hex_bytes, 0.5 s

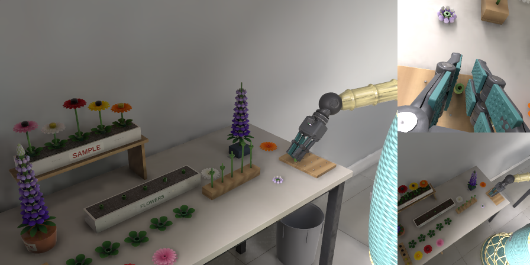R 351 814 1437, -59 71 -38, -54 0 84, 18. Camera 863, -1 45 89, 100 2 0

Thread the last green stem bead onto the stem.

8138007EF803807802EAB
